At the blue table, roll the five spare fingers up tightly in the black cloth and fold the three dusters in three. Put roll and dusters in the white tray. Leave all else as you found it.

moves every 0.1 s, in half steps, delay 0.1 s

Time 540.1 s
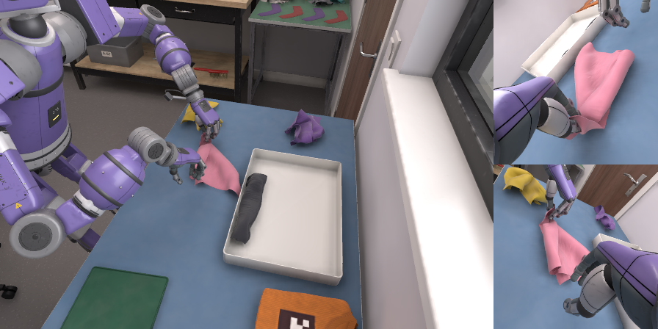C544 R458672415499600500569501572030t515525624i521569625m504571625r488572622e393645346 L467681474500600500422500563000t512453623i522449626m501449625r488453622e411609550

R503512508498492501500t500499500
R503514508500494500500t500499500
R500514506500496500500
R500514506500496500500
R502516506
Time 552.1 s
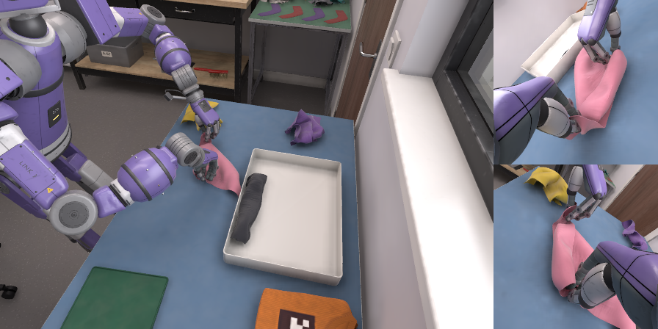C544 R469686431500600498546502589000t513538624i521551625m504550625r488547622e405646361 L467681474500600500422500563000t512453623i522449626m501449625r488453622e411609550

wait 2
R500502500
R500500500
R498498501
hold
R500498500
hold
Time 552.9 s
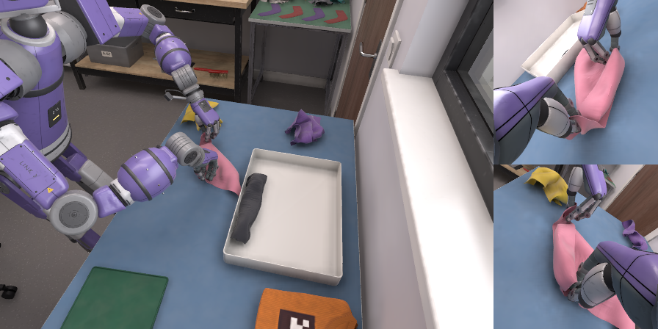C544 R469686431500600498546502589000t514539624i521550625m505550625r488547622e405646361 L467681474500600500422500563000t512453623i522449626m501449625r488453622e411609550

hold
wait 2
R499496498501502502500 L500496500
R499490496503504501500 L499490498500498500500
R497480491503508501500 L501482496
R496472487503512503500 L500474494502498499500
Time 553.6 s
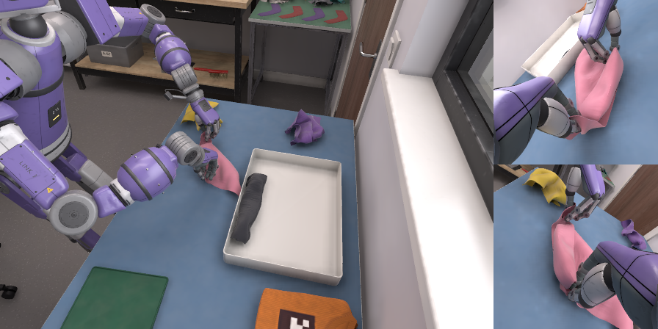C544 R469685430499600499548501588000t513539624i521551626m505551625r488547622e405646360 L467680474500600500422500563000t512453623i522449626m501449625r488453622e411609550

R494464483504516505500 L499468492502496499500
R493460479504518505500 L501466491500494500500
R494460481506518504500 L501466489
R496460480506518504500 L501466489500496500500
R495464478504516505500 L501468489500494500500
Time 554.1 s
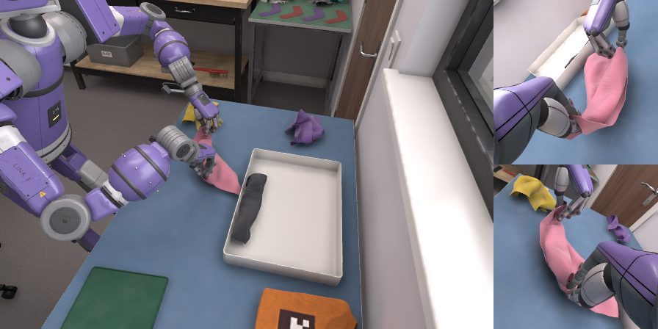C544 R467675426496600503560500580000t513539624i521551626m505551625r488547622e403645356 L468672471500600500420500560000t512453623i522449626m501449625r488453622e412607551

R493464479504518505500 L502468487501494502500e511498496
R493466479506518504500 L501470485501496502500e513498496
R493468479506518504500 L501472485500496500500
R493468479503518503500 L501472483498494501500
R493468479503518503500 L501472483498494501500
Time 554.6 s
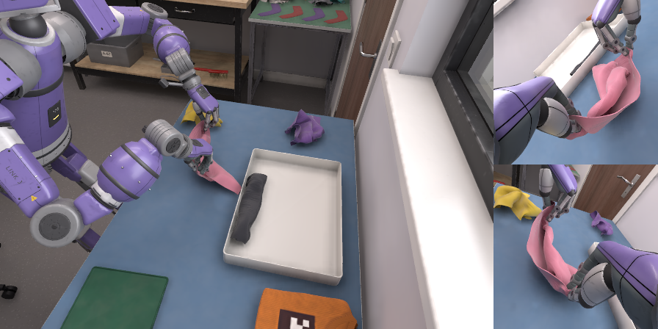C544 R465666420492599509572499569000t514539624i521551625m505551625r488547622e401644352 L468664468500600500418500557000t512453623i522449626m501449625r488453622e415607549

R495470478505518503500 L501472485500494500500
R495470478505518503500 L503472482498494501500
R492470477504518505500 L502474480498494501500
R492470477504518505500 L502472480498494501500
R493472479505518503500 L502474480498494501500
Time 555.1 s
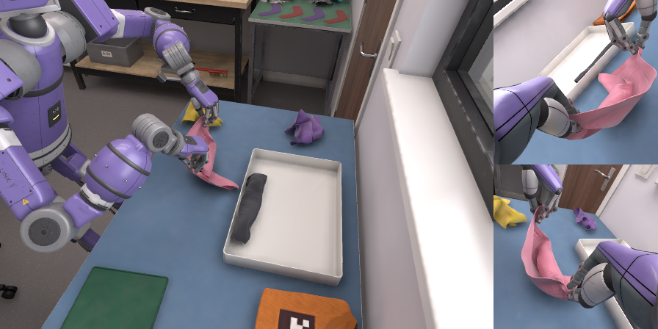C544 R463657415492599514583499556000t514539624i521551625m505550625r488547622e399643348 L468656463499600499414500552000t512453623i522449626m501449625r488453622e419609547

R495472478505518503500 L502474480498494501500
R492472477503518503500 L502476480499494503500
R492474477503518503500 L501476478497494503500
R492476477503520503500 L503478478496494501500
R492476477505520503500 L503478478498494501500
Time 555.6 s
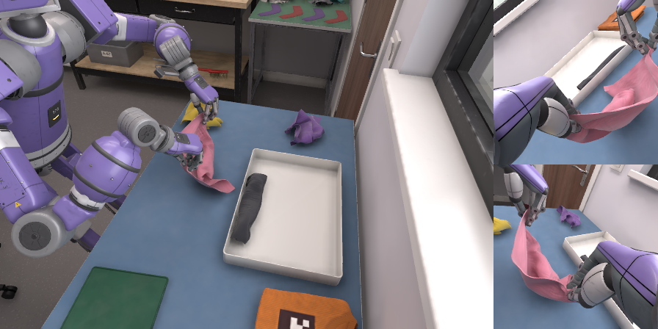C544 R461650409492598520591499541000t514540624i521551625m505550625r488547622e397642345 L468649458498600497412499547000t512453623i522449626m501449625r488453622e424613542

R492478477504518501500 L503478476496494501500
R494480477503518501500 L501480477496494501500
R494482481503516501500 L501482478496494501500
R494484483503514501500 L502486480498494501500
R496490487503510501500 L501490485498494501500
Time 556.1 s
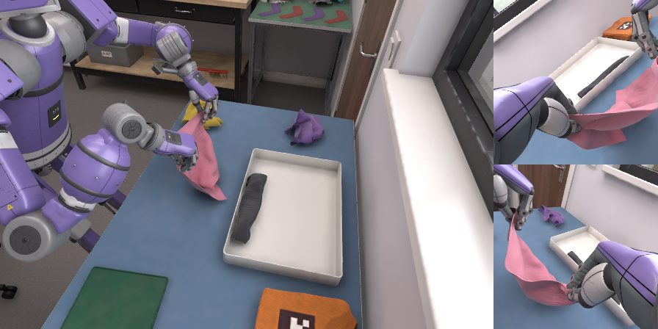C544 R459644403494597524597499525000t514540624i521551625m505550625r488547622e395641343 L469644452497600493409500542000t512453623i522449626m501449625r488453622e430616536

R499494492501506502500 L501494491
hold
R500498500
hold
hold
